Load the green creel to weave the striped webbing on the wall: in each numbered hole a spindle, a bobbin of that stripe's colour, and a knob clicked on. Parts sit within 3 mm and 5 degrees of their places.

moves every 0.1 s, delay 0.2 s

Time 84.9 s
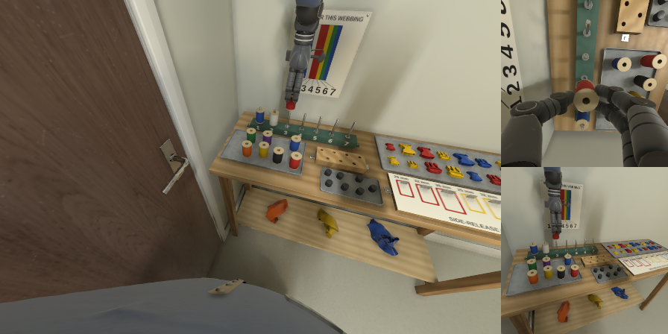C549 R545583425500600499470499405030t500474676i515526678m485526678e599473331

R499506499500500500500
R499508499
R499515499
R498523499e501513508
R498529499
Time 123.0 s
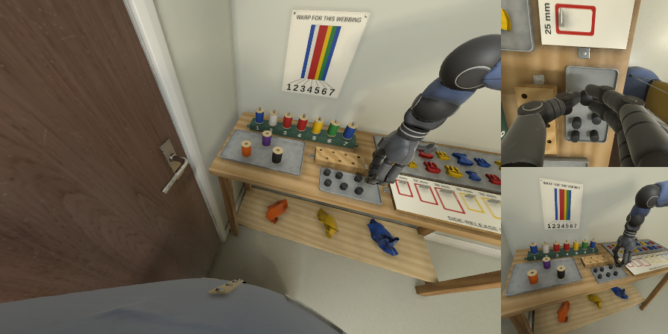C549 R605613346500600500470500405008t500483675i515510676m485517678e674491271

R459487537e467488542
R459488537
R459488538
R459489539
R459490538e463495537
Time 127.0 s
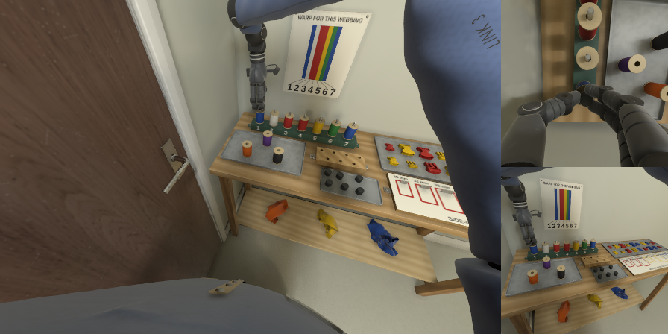C549 R513599436511599494469498405008t500483675i515509676m485517676e557489348

R498502498
R499496498
R499491498
R499491497
hold
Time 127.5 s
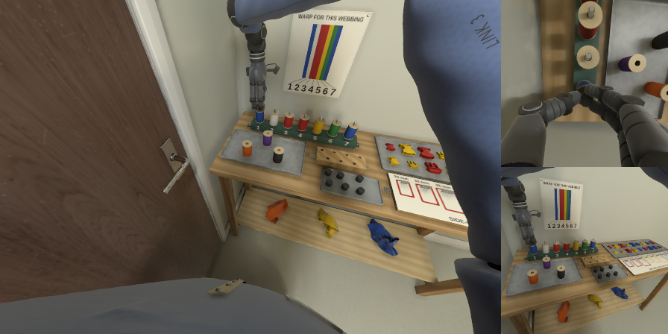C549 R513599436511599493469497405008t500483675i515510676m485518677e557488346

hold
hold
hold
hold
R500498499
hold
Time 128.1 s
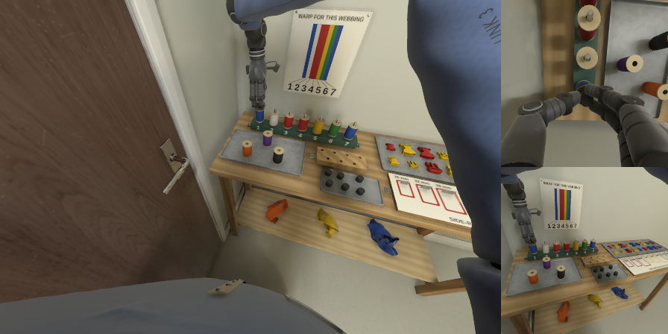C549 R513597435511599493469497405008t500483675i515510676m485518677e557487346

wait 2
R500505499t500513495i500491496m500488496
R500509498t500499500i500499500m500499500
R500507498t500499500i500501500m500501500
R499501499t500498500i500503500m500503500
Rt500498500i500505500m500504500
R499497499t500492500i500515501m500508500
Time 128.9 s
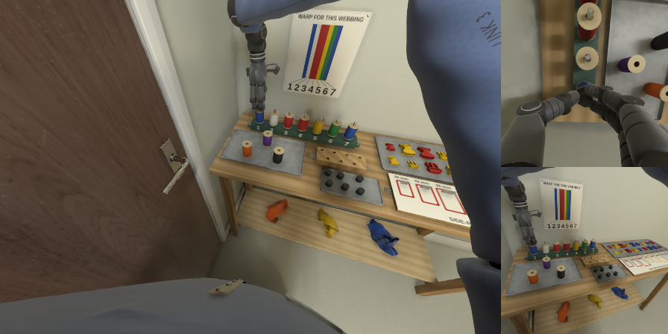C549 R513599435511599493469497405012t500481675i515510676m485520677e558488346

R499486499t500489501i500519502m500510501
R500475497500500500500t500492501i500514501m500506501
R507477489500501500500t500497501i500506501m500501501
R516487479500502500500e527486492
R526497468500503501500e547485489
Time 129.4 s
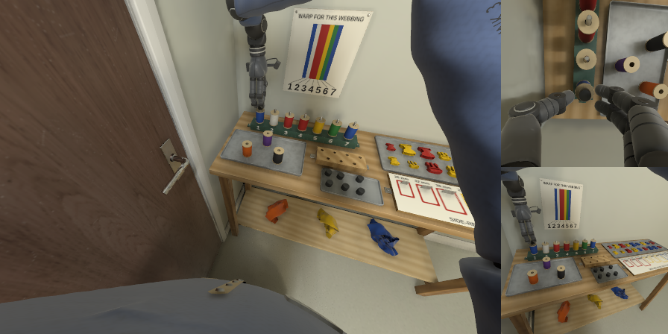C549 R513593434511599493469497405036t500471676i515528678m485530678e557485345

R532503459501504502500
R535505455501504502500
R535506455500504502500
R534508456500504501500t500499500
R534509456500504501500e555501481
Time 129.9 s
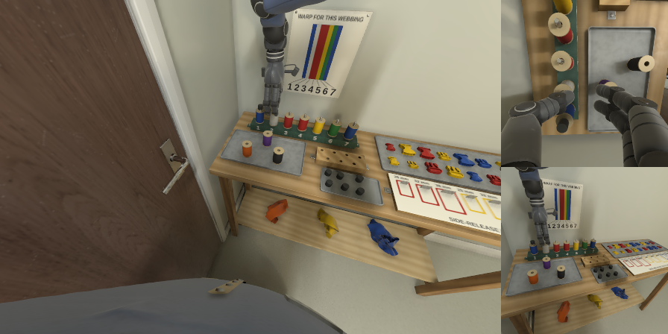C549 R528593416509599495464499407035t500471676i515528678m485528678e584477338

R533509456500504501500e553501479
R534509456500504501500e552503478
R534509456500504502500e551505476
R534509456500504502500
R534509456500504501500
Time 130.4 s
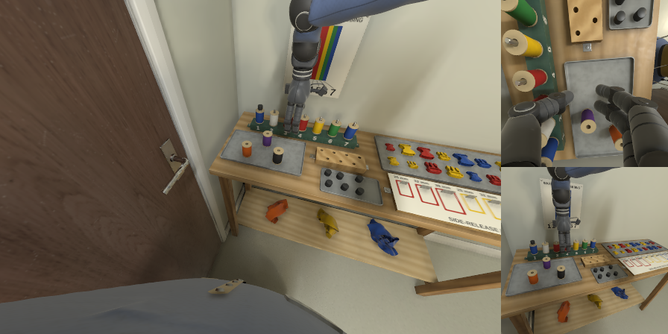C549 R547599393506600497457500410035t500470677i515528678m485528678e614476326

R533509457500504501500
R533509457500505501500e544508469
R534509457500505501500e543508466
R533509456500504501500e542510464
R533510456500504501500e543513462
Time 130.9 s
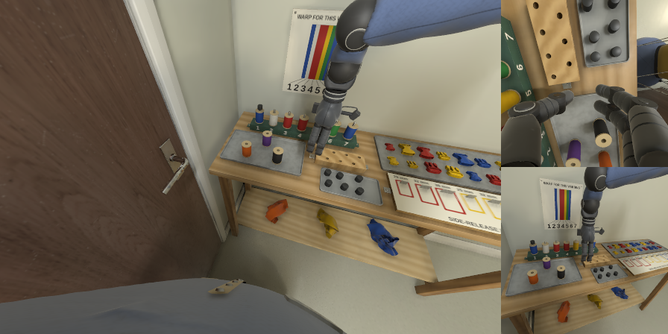C549 R565604370503600498450500414035t500470677i515528678m485528678e640480310

R533512457501504501500e541514461
R532514459501504501500e539516461
R526515465500503501500e532517467
R520515473500502500500
R510509485
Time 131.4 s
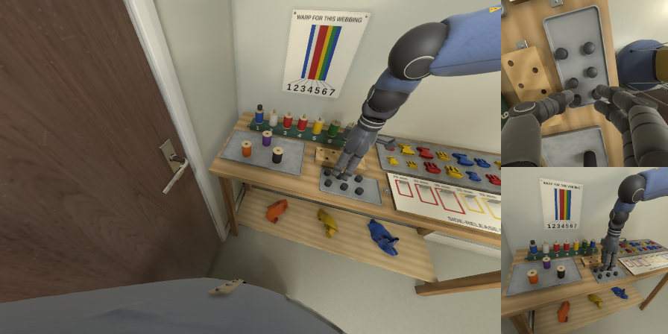C549 R583612348500600501443501418035t500470677i515528678m485528678e662486289

hold
R499499499499500500500
hold
R499500499t500504500i500496500m500495500
R499507499t500505500i500495500m500494500
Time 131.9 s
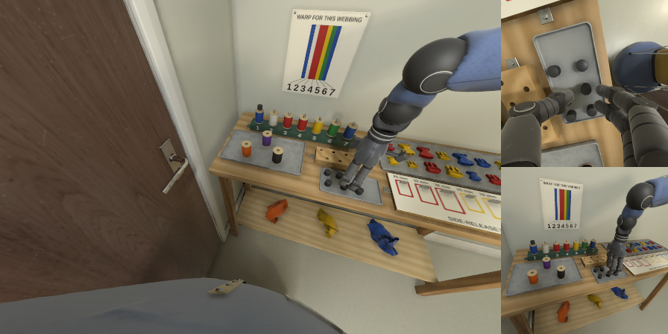C549 R587615342500600500442500418035t500470677i515528678m485528678e668489283

R499514499i500495500m500494500
R499516499t500505500i500495500m500494500
R499514499t500505500i500495500m500494500
R499510499t500505500i500495500m500494500
R498507499t500505500i500495500m500494500
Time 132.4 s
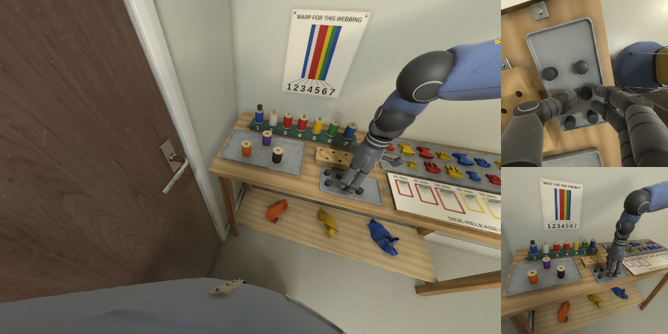C549 R587621342500600500442500418023t500476676i515522678m485521678e668493285

Rt500505500i500495500m500494500
R499500499t500501500i500499500m500499500
R499499500500501500500t500510495i500492496m500492496
R499498500t500521490i500484493m500484492
R498487500t500528486i500478491m500478490e498492496
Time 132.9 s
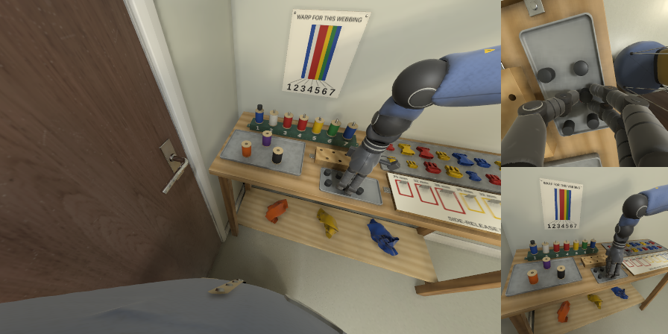C549 R587624342500600500442500418014t500480677i515518679m485516679e669495286

R496475503500499499500t500526487i500479491m500480491e496484494
R489471513500498499500i500478491e489483504
R481476525499498499500e481485518
R475480536499497499500e473486529
R472482541499496499500e469488533
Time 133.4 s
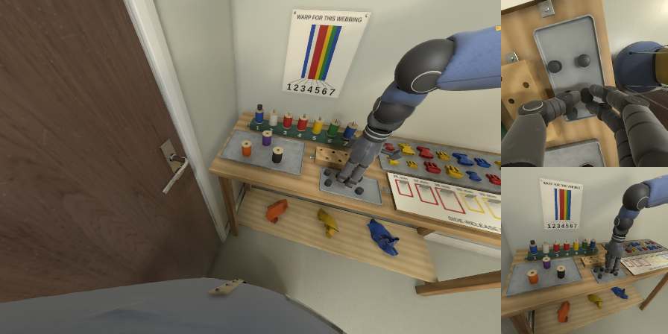C549 R584615346500600500443500418009t500483675i515517678m485513677e666490287

R471484543499495499500e467489534
R470485542500495499500e465491534
R469486542500496499500e464493533
R469487543500496499500e463494532
R469488544500496499500e462496531
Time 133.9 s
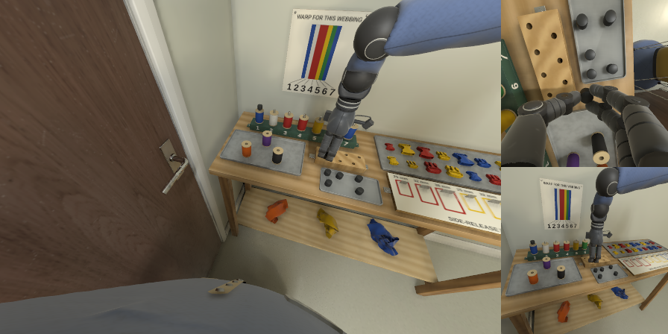C549 R570606368502600498450499414009t500483675i515517678m485513677e648482304

R469487544500495499500e460496530
R470488543500495499500e459497528
R470488543500496499500e458498527
R470488543500496499500e456499526
R469488543501495499500
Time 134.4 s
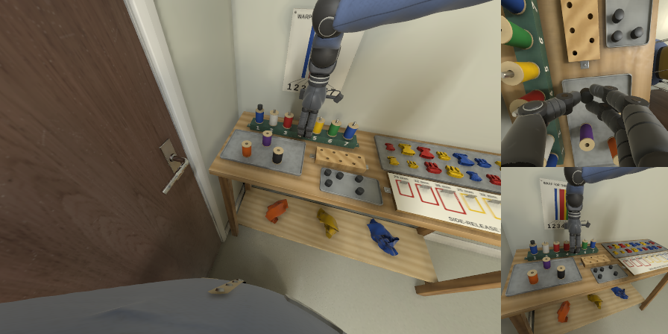C549 R554600392504600496457498410009t500483675i515517678m485513677e626478320

R469488543501495499500
R469488543500496499500i500477490m500482492
R470489543500496499500
R471491542500496498500
R473493537501496499500
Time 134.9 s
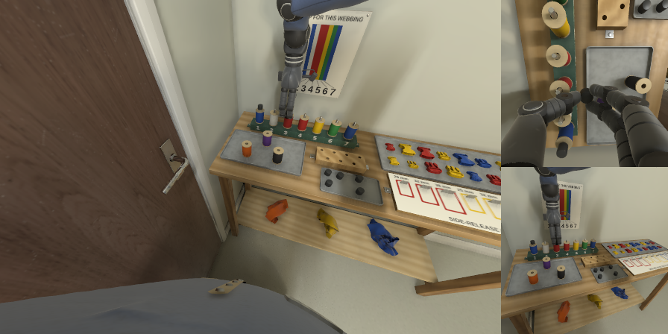C549 R539594415506600495464497407009t500483675i515517678m485513677e600478333

R478496529501497499500e457508514
R489498516501498499500e473505508
R496499505
hold
hold
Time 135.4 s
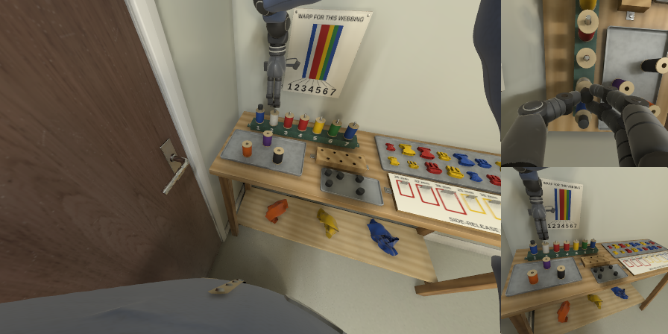C549 R529592430508600494469497405009t500483675i515517678m485513677e577480341

R500500499499500506500
R500501500498500511500
R502503500
R501505499500500503500
R497506499500500501500
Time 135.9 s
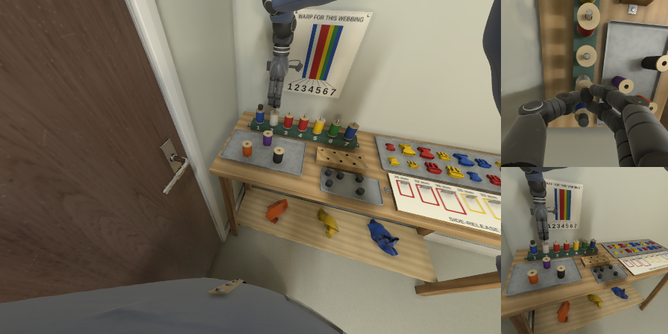C549 R529593430499600493470493405009t500483675i515517678m485513677e583482341

R498507499
R499510499
R500512499
R499513499
R499513499
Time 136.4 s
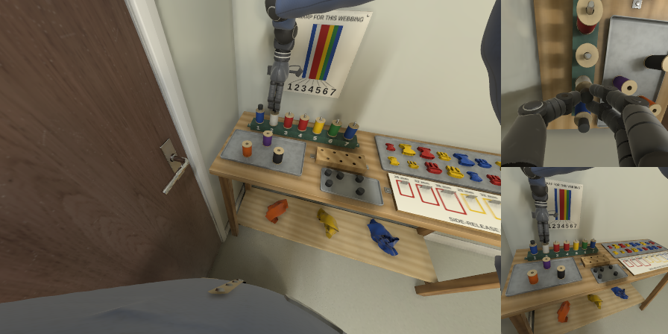C549 R529598430498600493470493405009t500483675i515517678m485513677e586486342

R499513499i500479491m500480491
R499511499
R499505499
R499497498
R499491498
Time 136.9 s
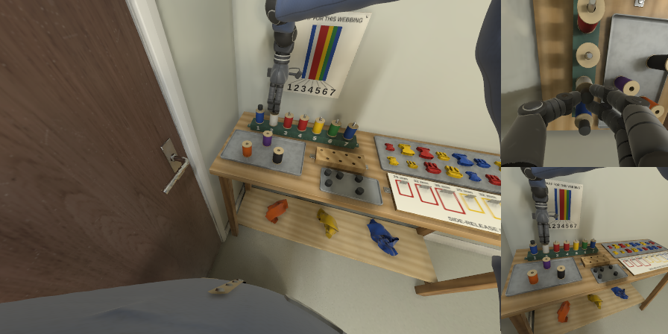C549 R529599431497600493470493405009t500484674i515517677m485513677e586487344

R499487498
R499487498
hold
hold
hold
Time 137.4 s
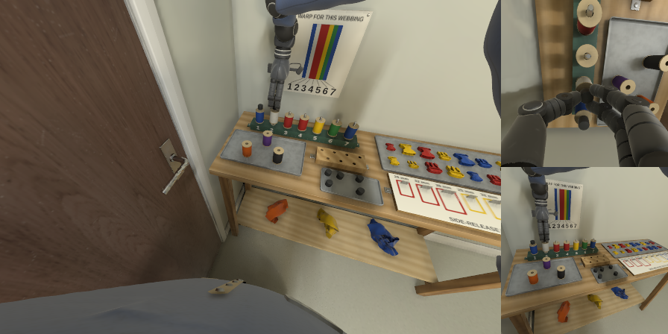C549 R529595430497600493470493405009t500484675i515517677m485513677e586485341

hold
hold
R499504499t500515493i500487495m500488495
R499508499t500503499i500498499m500498499
R499507499t500499500i500501500m500501500
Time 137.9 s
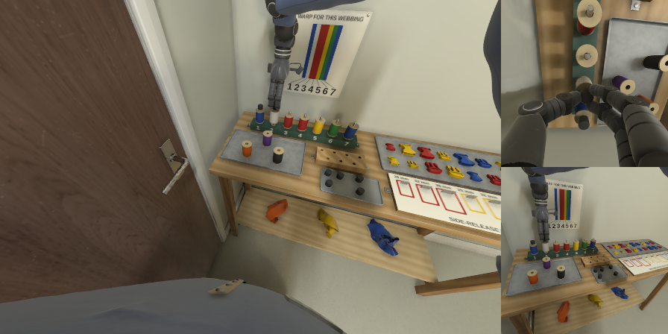C549 R529595430497600493470493405009t500484675i515518677m485513677e586485341

Rt500498500i500502500m500502500
R498497499t500497500i500503500m500503500
R498495499t500494500i500506500m500509500
R500487498t500489501i500509500m500514500
R502481495500502500500t500492501i500506500m500510500
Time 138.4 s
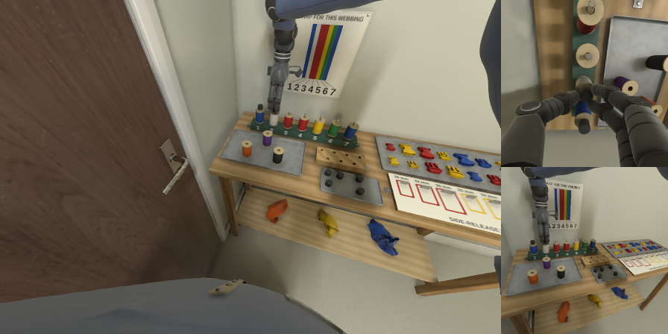C549 R529597430497600493470493405017t500480675i515521678m485516677e587486342

R510483485500505499500e514490491
R518493473500509499500e531493487
R526500464500512499500e546498484
R530504459500514499500e553501481
R531506457500515499500e553503479
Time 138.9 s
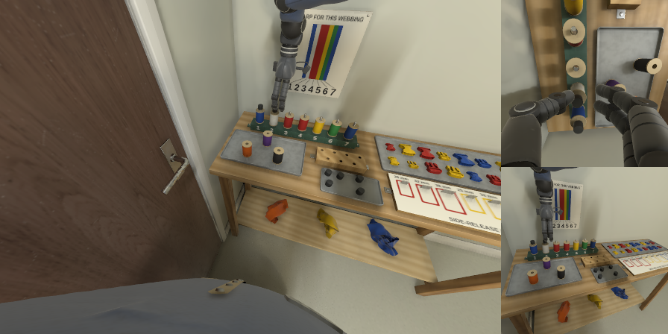C549 R535592422498600494461494408034t500471676i515528678m485528677e594481338

R531507456500515499500e551506478
R530507456500515499500e549507477
R531508457499515499500e547508476
R531509457499515499500e545509475
R531509457499514499500e543509473
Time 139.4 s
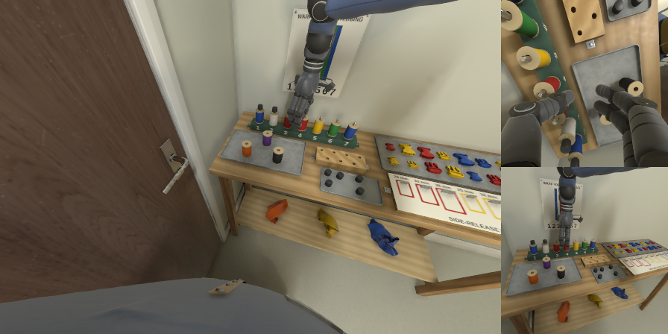C549 R552596400498600497437496422034t500471676i515528678m485528678e622482325

R530508457500514499500e542509471
R530508456500515499500e540510470
R531509456499515499500e539511469
R531509457499515499500e537511468
R531509458500515499500e536511466
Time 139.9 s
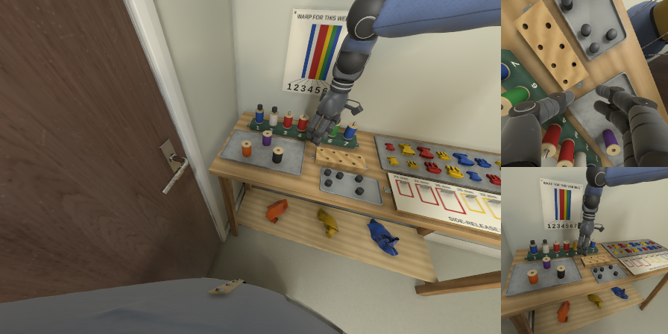C549 R569601377498600498418498442034t500471676i515528678m485528678e645486309

R530509457500514499500e530502462
R530509457500514499500e526495459
R530509457499515499500e527501460
R530511458500515499500e530513461
R530514459500514499500e530517460
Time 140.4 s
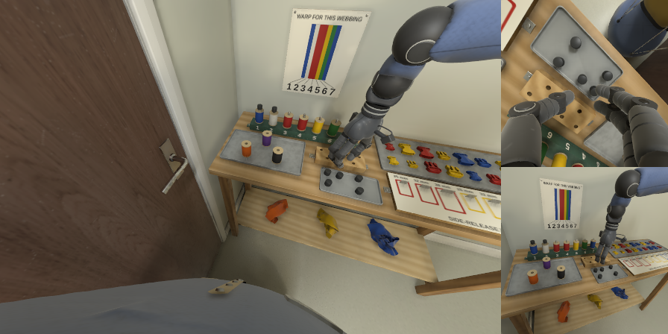C549 R586607355499600500406499466034t500471676i515528678m485528678e663488289

R525514466500511499500
R518513474499509499500
R508509486499505499500
R501503495
hold
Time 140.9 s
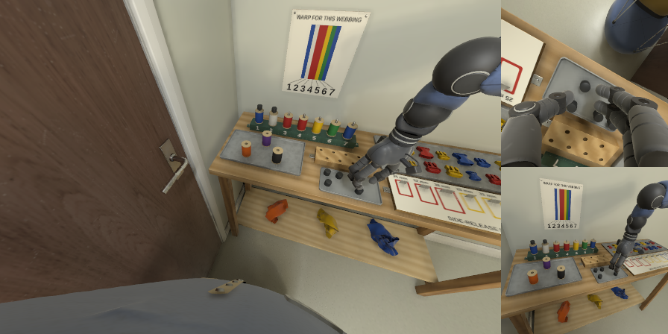C549 R599615338499600500401499487034t500471676i515528678m485528678e676495271

hold
hold
hold
R499507499t500504500i500495500m500496500
R499515499
R499517500t500504500
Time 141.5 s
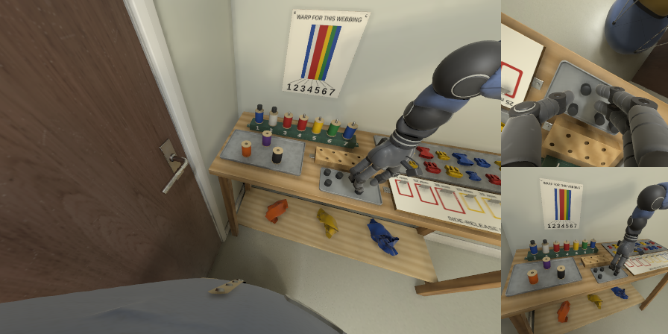C549 R599615337500600500401500487034t500471676i515528678m485528678e677495271

R499514499t500504500i500495500m500496500
R499510499t500504500i500495500
R499507499t500504500m500496500e501504501
R498503499t500504500i500495500m500496500
Rt500504500i500495500
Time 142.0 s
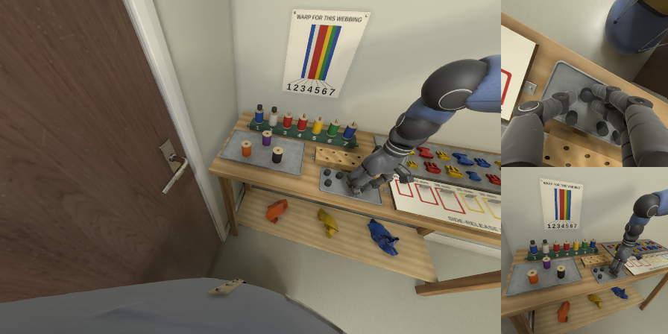C549 R599623337500600500401500487022t500477676i515521678m485522677e677500274

Rt500504500i500495500m500496500
R499497500t500499500i500499500m500501500
R499486501t500510496i500493497m500493498
R497475503500499500500t500520491i500485493m500485494
R490472512500495500500t500527486i500479490m500479491
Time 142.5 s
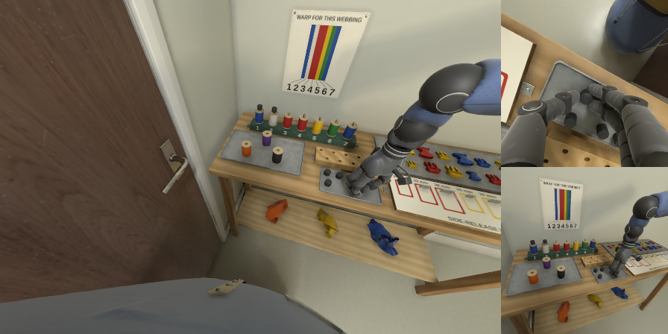C549 R599624337500600500401500487015t500480677i515517679m485519678e677500274

R483475524499491500500t500525487i500480491
R477479535499488499500m500478491e476481531
R474481541499485500500e470481536
R472483543499484500500i500483493e470485537
R472485543500484500500e469489537
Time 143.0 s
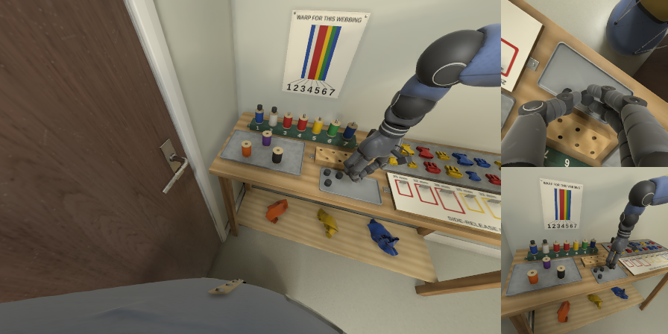C549 R593612347500600499403500476009t500484675i515513676m485518677e670492281

R472486543500484500500e468490536
R472486543500484500500e467491535
R471487544500483500500e465491534
R471488544500483500500e463492533
R471487544500484500500e462493532
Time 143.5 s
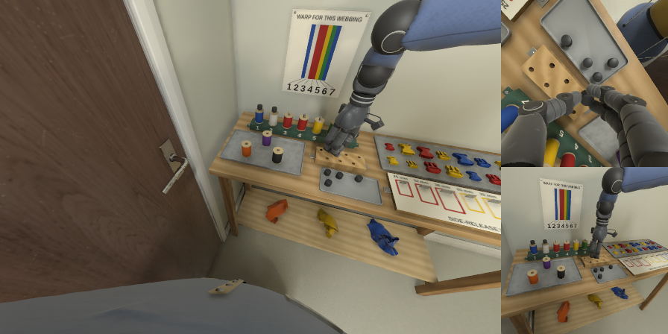C549 R579604370501600497414499448009t500484675i515512676m485518677e652484301

R471487543500484500500e461494531
R472487543500484500500t500524489i500484493m500477490e459494529
R472488543500484500500e456495528
R471488544500484500500e454496527
R471488544500484500500e452498527
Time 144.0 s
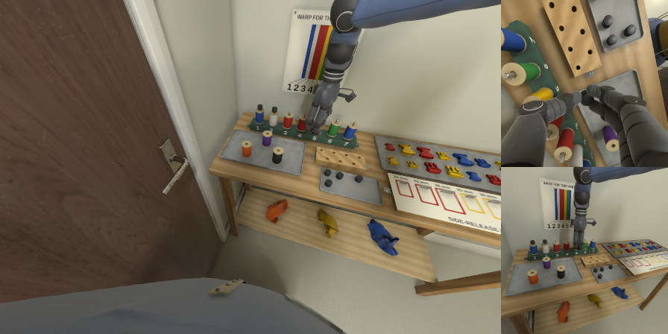C549 R565598393502600495434498425009t500484675i515512676m485519677e630479318

R471489543500483500500e451499526
R472490542500484500500e449501525
R475493538500486500500e453503521
R480496530501489500500
R488498516501493500500
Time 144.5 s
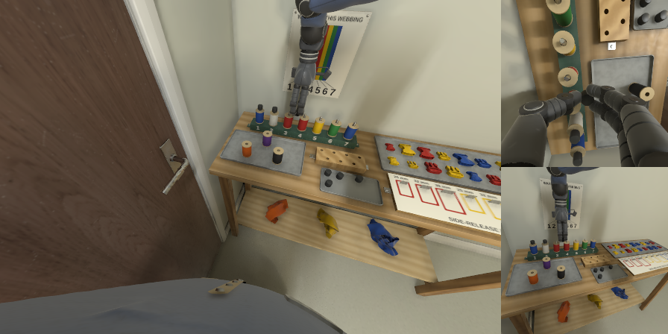C549 R550593417503600493459495409009t500484675i515512676m485519677e604476331

hold
hold
hold
R500504500500500502500
R500510501500500504500i500485494m500476489
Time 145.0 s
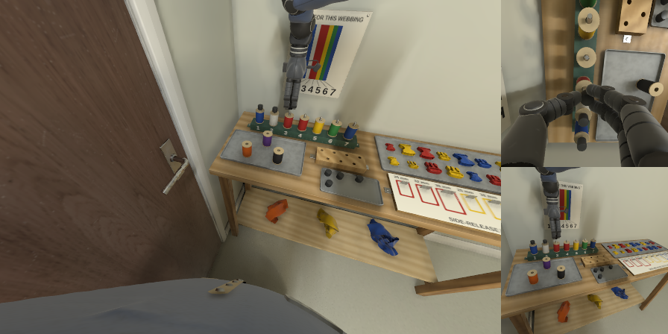C549 R545592425504600494470495405009t500484675i515512676m485519677e594477335

R500511500
R499508499
R498507499
R498507499
R498512499
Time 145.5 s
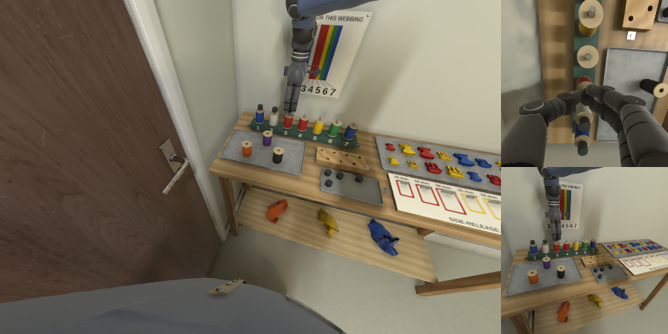C549 R545596425500600494470494405009t500484675i515512677m485519677e597480336

R499518499
R499523499t500524488i500483493m500479492
R499524499i500489496m500476491
R499513497i500490495m500477491
R499512497
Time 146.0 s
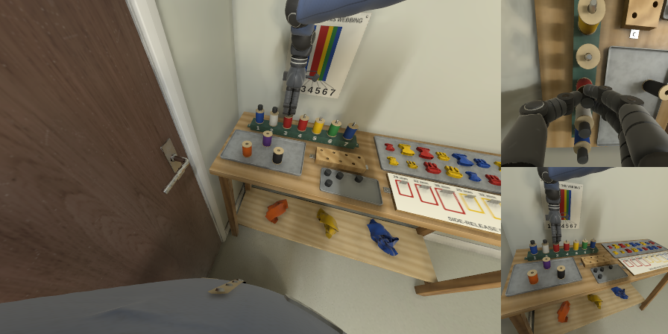C549 R546601426500600494470495405004t500487674i515506674m485520677e598484338

R498506498
R498498498
R498492498
R499487498
R499488497
